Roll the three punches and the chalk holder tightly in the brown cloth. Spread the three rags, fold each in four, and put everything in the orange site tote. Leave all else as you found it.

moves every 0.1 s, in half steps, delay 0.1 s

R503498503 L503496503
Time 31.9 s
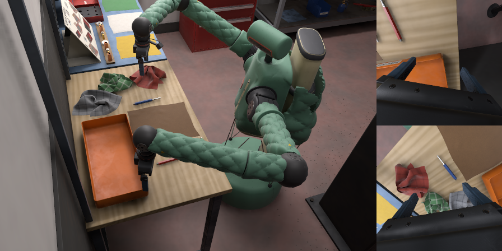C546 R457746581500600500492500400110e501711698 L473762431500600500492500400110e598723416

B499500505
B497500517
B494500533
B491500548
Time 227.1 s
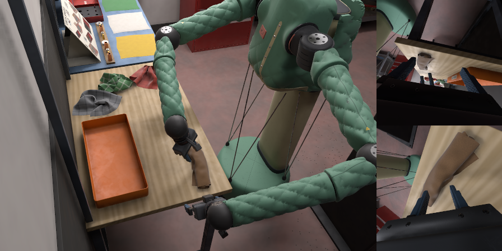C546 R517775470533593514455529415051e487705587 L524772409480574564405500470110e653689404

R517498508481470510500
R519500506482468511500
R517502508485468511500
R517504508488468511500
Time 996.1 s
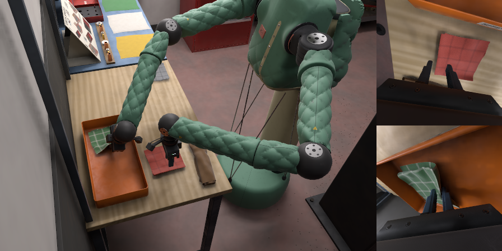C546 R425787492459582541516550415014e489692581 L492774459500600501469499595034e606696408

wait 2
R504494501
R506492500
R507488495
R508486494
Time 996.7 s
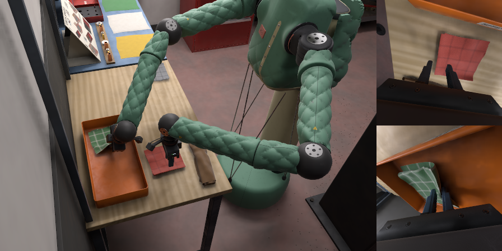C546 R426786491459582541516550415014e489692580 L492774459500600501469499595034e606696408

R511482491
R512480489
R512478489
R511478491
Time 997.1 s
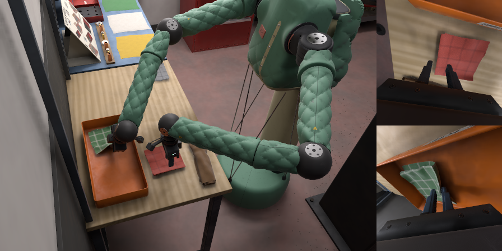C546 R428783488459582541516550415014e490690579 L492774459500600501469499595034e606696408

R511478491
R512478492
R512480492
R510482495
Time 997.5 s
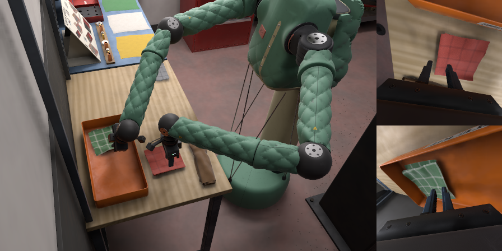C546 R430779486459582541516550415014e491688578 L492774459500600501469499595034e606696408

R508486497
R504490498
hold
hold
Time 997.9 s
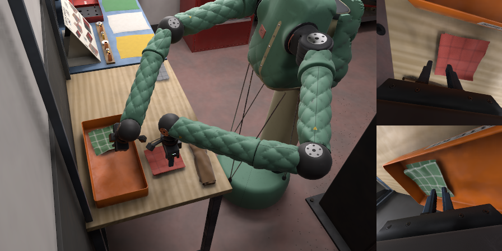C546 R431777485459582541516550415014e492687577 L492774459500600501469499595034e606696408

hold
R503490508497500497520
R506478514494498495500
R511454523487494491500
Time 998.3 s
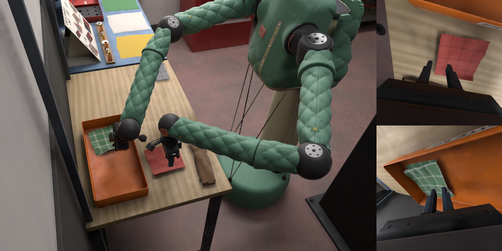C546 R431776485460583540517549415014e491687577 L492774459500600501469499595034e606696408

R519436533482490487500
R518428549481490485500
R520438561481492485500
R520456577485496487500
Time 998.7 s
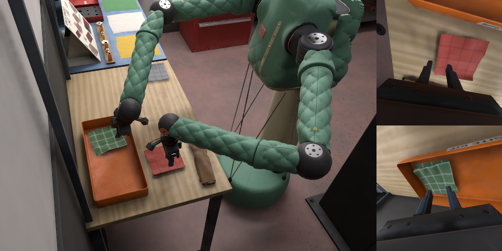C546 R434765492465590527527537411034e482676594 L492774459500600500469500595034e606696408

R519472590488500489500
R519482592492502490500
R518484600492502490500
R518486600492502490500
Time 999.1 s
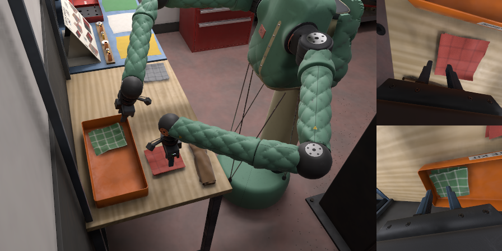C546 R438759510471594519529528409034e473668617 L492774459500600501469499595034e607696408

R518484602491502492500
R520484601492502490500e487496596
R518486600492502490500e491500594
R517486598492502490500e495502595
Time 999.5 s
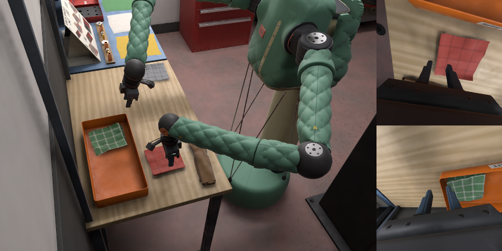C546 R442756531477596514530520407034e469665641 L492774459500600501469499595034e607696408

R517488598494502492500
R518490600494502492500
R520496601494502492500
R518504600495500493500
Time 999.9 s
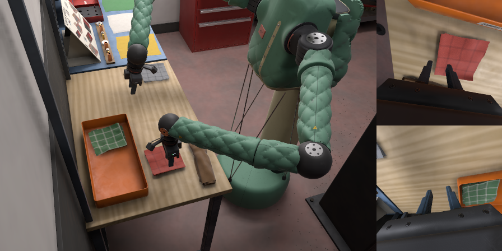C546 R445755551482598509530514406034e469664664 L492774459500600501469499595034e607697408

R518510600497500492500
R518512597497500492500e514516583
R517512598497500492500e519514584 L501498501
R517510598497502492500e521516581
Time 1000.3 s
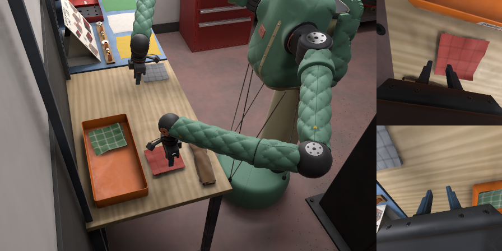C546 R449757571488599506531509405034e472666686 L492774459500600501469499595034e607697408

R518512600497502492500e526520585
R520512601497500492500e530518586
R518514602498500493500
R517512598498500493500
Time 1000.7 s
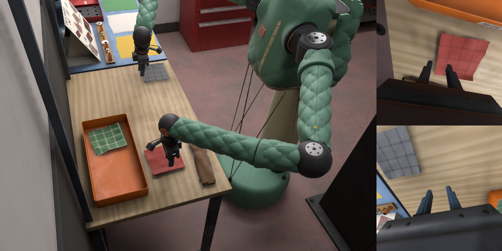C546 R452760591493600503531505405034e479668706 L492774459500600501469499595034e607697408

R518512597495500493500
R518512600495502493500
R520512601497502492500e548516578
R516516595e545516567
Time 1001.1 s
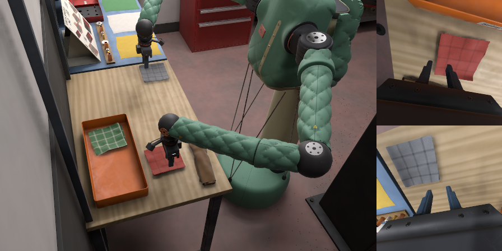C546 R455763612498600500530501405034e489672726 L492774459500600501469499595034e607697408

R515522597500500497500e547518567
R514528596e547518561
R514530596
R513530590
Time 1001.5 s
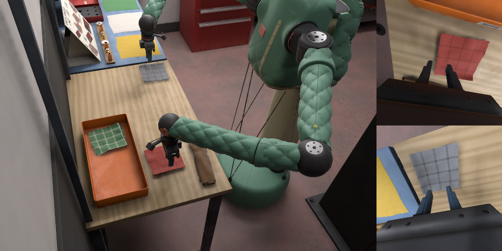C546 R458768631500600500530500405034e501674743 L492774459500600500469499595034e607696408

R513526579
R509518556
R506510535500500500500
hold
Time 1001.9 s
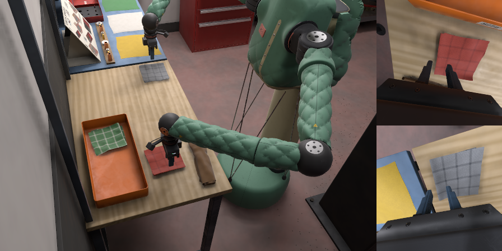C546 R460774646500600500530500405034e512679754 L492774459500600500469500595034e607696408

hold
R501496499
hold
hold
hold
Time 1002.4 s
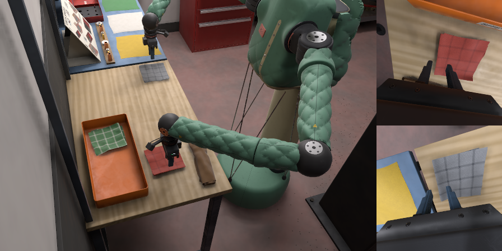C546 R460774647500600500530500405034e513679755 L492774459500600500469500595034e606697408

hold
hold
R503498497
hold
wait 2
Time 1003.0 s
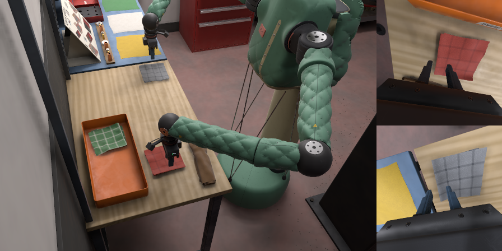C546 R460774647500600500530500405034e513679755 L492774459500600500469500595034e607697408

R501498501500500500497
R501502501499500499500
R503510500
R503518500496502499500
R503524500496502499500
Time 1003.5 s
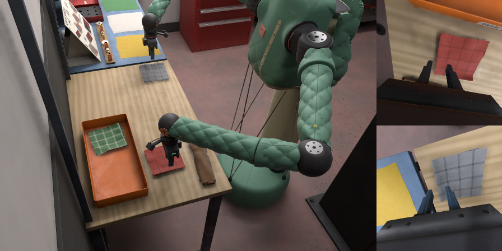C546 R460775647501600499530499405031e513680755 L492774459500600500469500595034e607697408

R501526501493502499500
R501526501493502499500e490506491 Le486504504
R501526501496504499500
R503526500496502499500
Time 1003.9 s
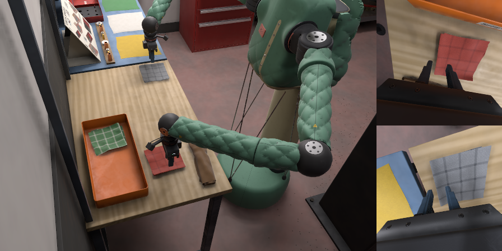C546 R460781647502600495528494404031e513681756 L492774459500600500469500595034e607696408

R503526500
R504524501
R503522500
R503514500
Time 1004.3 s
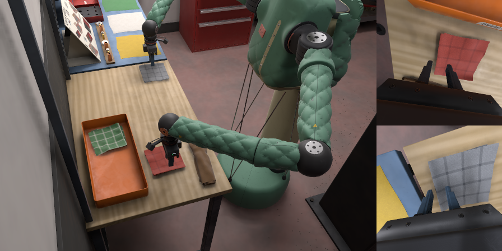C546 R460787647503600493528492404031e512683755 L492774459500600500469500595034e607696408

R501506501
hold
hold
hold
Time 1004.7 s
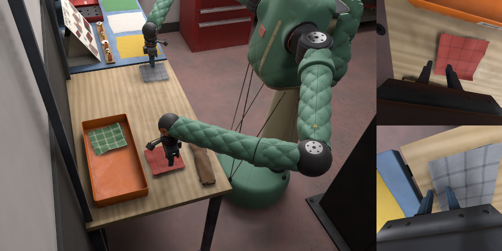C546 R461790647502600493528492404031e512684755 L492774459500600500469500595034e607696408

R503500500
R501504499
R501504499
R503502500
R503500500
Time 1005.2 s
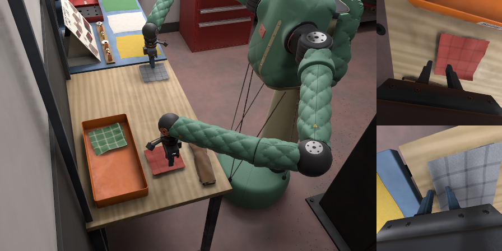C546 R460791647502600493528493404031e512684754 L492774459500600500469500595034e607696408

R503500500
hold
hold
R501498501499502499490
R501498499
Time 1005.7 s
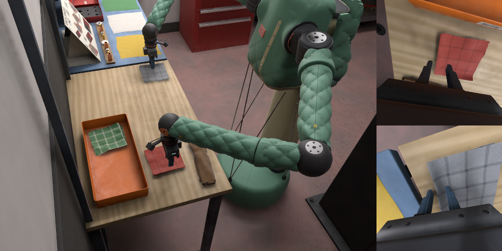C546 R461791647502600493528492404031e512684754 L492774459500600500469500595034e607696408

R504498496500500500500
R505498494
R504498496
hold
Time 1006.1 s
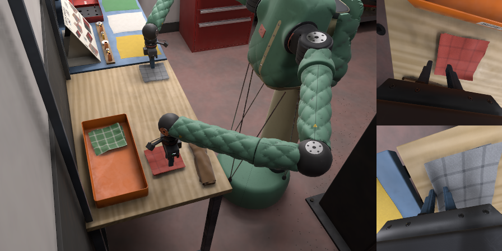C546 R461791646503600492527492404021e511685754 L492774459500600500469500595034e607696408

hold
hold
R503498497500500500490
R504498496
R503498494
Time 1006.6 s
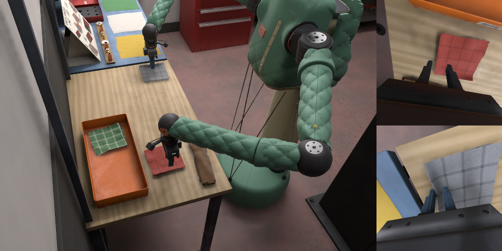C546 R461791645503600492527492404012e511685754 L492774459500600500469500595034e607696408

R503498494500500500497
R504498496
hold
R503500500
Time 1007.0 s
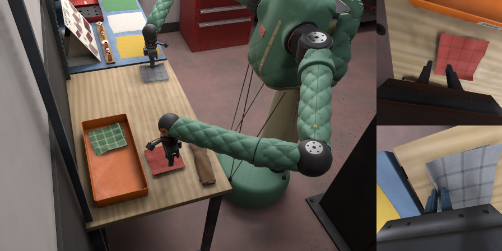C546 R461791644503600493527492404010e510685753 L492774459500600500469500595034e607696408

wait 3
R501498499500500500495
R503498497500500500495
R503500494500500500495
R504500493
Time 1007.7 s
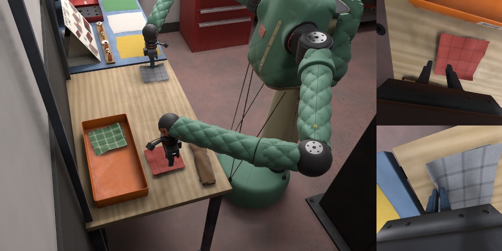C546 R461791644503600492527492404006e510685753 L492774459500600500469500595034e607696408

R504498496
hold
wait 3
R503496500
R501492499501500501500
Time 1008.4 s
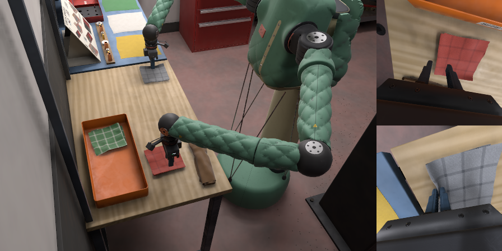C546 R462791643503600492527492404006e510685752 L492774459500600500469500595034e607696408

R501484499
R503478497503500503500
R503472497503500503490
R505470494504500501500
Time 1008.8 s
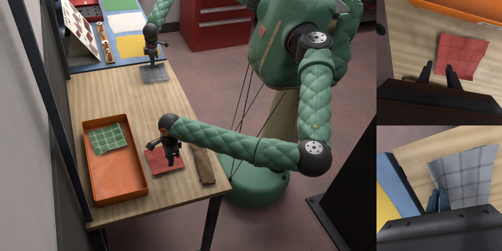C546 R462788642502600494527494404006e510684752 L492774459500600500469500595034e607696408

R507470493504500501500
R505470491
R504470490501500501500
R505470488503498500500
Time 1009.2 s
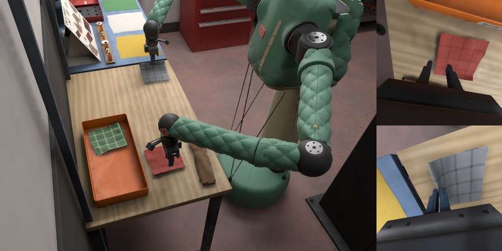C546 R462782641501600496527496404005e509682752 L492774459500600500469500595034e607696408

R505470488504498501500
R505470488
R505470488e485488484
R505472488503500500500e484486485
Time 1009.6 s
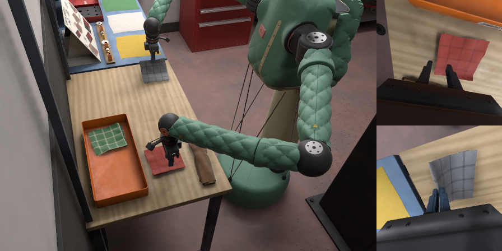C546 R463776638500600498528498404005e508681751 L492774459500600500469500595034e607696408

R505472488504500501500e481490480
R505474491e483490482
R504482496
R503488497
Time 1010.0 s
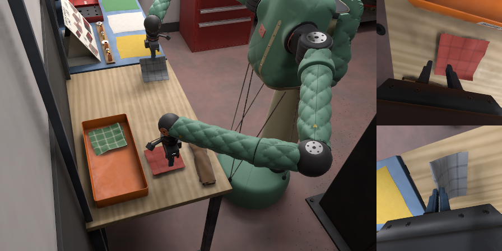C546 R464771636500600500528500404005e507678749 L492774459500600500469500595034e607696408

hold
hold
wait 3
R503492497501498501500
R504486493
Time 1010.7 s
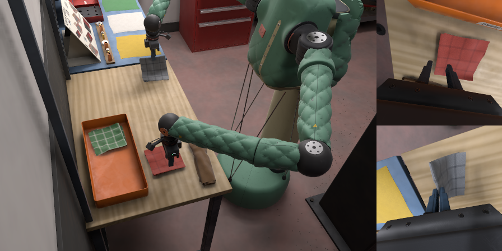C546 R464771636500600500528500404005e507677749 L492774459500600500469500595034e607696408

R502472483
R500460476
R500452470500498500500
R501446466
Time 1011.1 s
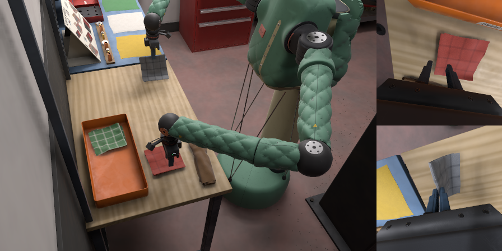C546 R464766633499600500529501404005e505676747 L492774459500600500469500595034e607696408

R500448465500498500500e473476467
R498450463
R491458459
R485466457
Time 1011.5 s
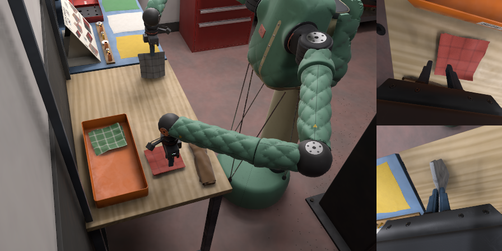C546 R463756625499600500531500405005e501671743 L492774459500600500469500595034e607697408

R478474453
R473480452
R472482451
R472482451e460486437
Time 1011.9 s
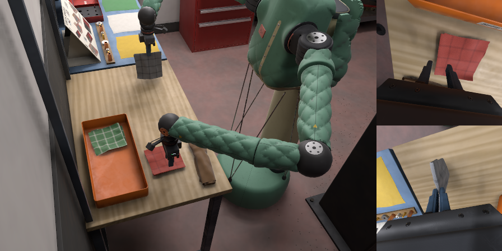C546 R458750615500600500531500405005e494668734 L492774459500600500469500595034e607697408

R472482451
R472482448
R472482451
R472482451
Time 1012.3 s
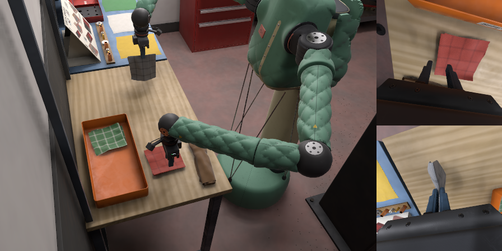C546 R452747605500600500530500405005e488665723 L492774459500600500469500595034e607696408

R472484451
R472488451
R469492451e468498431
R471496452e471496434
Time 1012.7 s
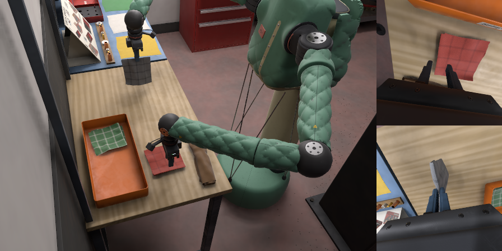C546 R446744593500600500531500405005e482664713 L492774459500600501469500595034e607696408

R471496452
R471498452
R468498452
R468498452
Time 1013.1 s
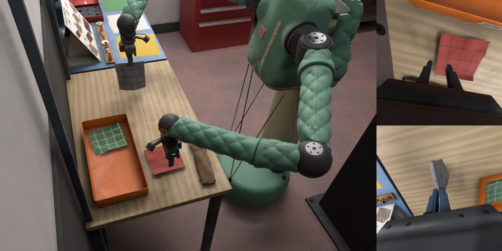C546 R439744583500600500530500405005e477663701 L492774459500600501469499595034e607696408

R469496451
R469496451
R469496451
R469496451
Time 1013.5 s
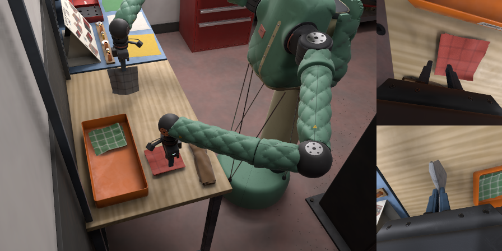C546 R432744572500600500531500405005e474664690 L492774459500600501469499595034e607696408

R469498451
R469498451e485510427
R469498451e486508423
R469496454
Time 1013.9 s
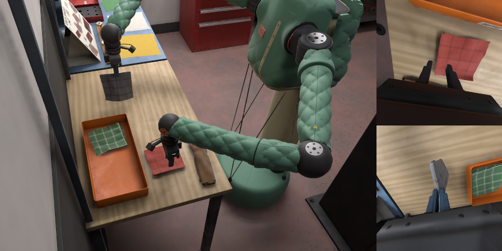C546 R425745561500600500530500405005e471665678 L492774459500600501469500595034e607696408

R469502454
R468504452
R469510454
R469510454
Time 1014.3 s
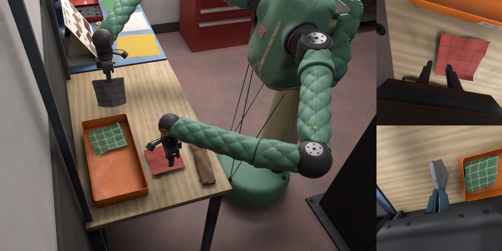C546 R418745550500600500531500405005e469667665 L492774459500600501469499595034e607696408

R471510458
R474506463
R483504474
R491502484
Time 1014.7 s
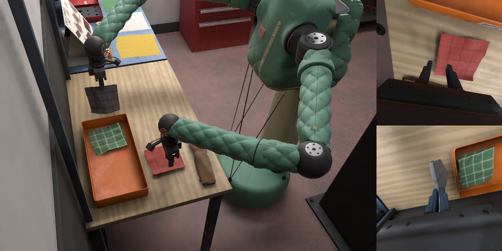C546 R411748541500600500530500405005e468670653 L492774459500600501469499595034e607696408

hold
hold
hold
hold
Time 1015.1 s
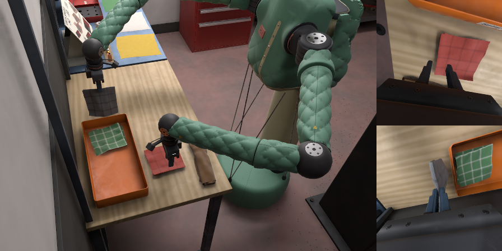C546 R410749538499600500531500405005e468671651 L492774459500600501469499595034e607696408

hold
R502496504
hold
hold
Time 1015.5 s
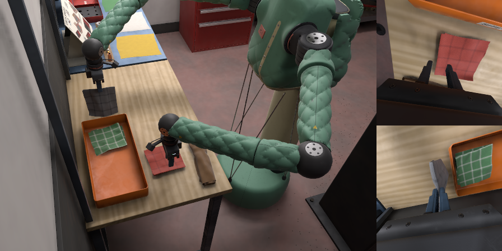C546 R410749538499600500531500405005e468671651 L492774459500600501469499595034e607696408

hold
hold
hold
hold
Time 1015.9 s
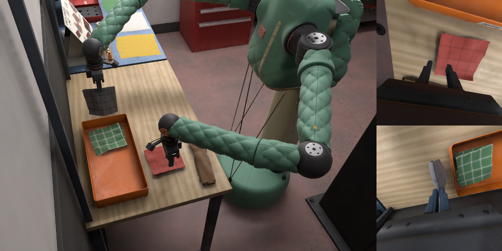C546 R410749539499600500531500405005e468671651 L492774459500600501469499595034e607696408

hold
hold
hold
hold
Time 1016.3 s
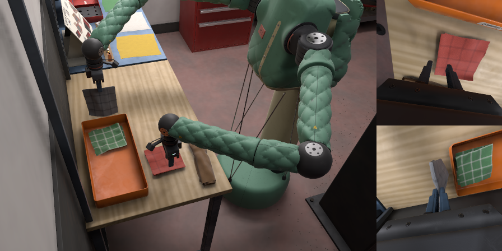C546 R410749539499600500531500405005e468671651 L492774459500600501469499595034e607696408

hold
R501498501
R501500499
R504504493503500500500
